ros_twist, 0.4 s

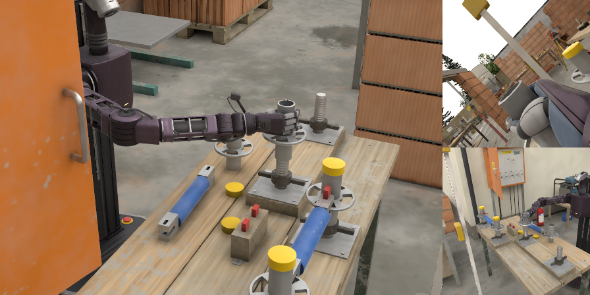R 694 121 996, 17 98 1, 98 -17 11, 11, tips 13 28 102, 17 57 103, 3 46 102, -10 50 100, -24 77 91. Base. Camera 1476 -1265 1744, -52 70 -48, 80 60 1

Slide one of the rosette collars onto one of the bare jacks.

twist: {linear: {x: 0.001, y: 0.002, z: -0.104}, angular: {x: 0.00, y: 0.00, z: 0.00}}
gripper: {position: 0.000}
thumb: {thumb_x: 0.000, thumb_y: 0.000, thumb_z: 0.000}
index: {index_x: 0.000, index_y: 0.000, index_z: 0.000}
middle: {middle_x: 0.000, middle_y: 0.000, middle_z: 0.000}
ring: {ring_x: 0.000, ring_y: 0.000, ring_z: 0.000}
little: {little_x: 0.000, little_y: 0.000, little_z: 0.000}
cmd_vel: {linear: {x: 0.000, y: 0.000}, angular: {z: 0.000}}
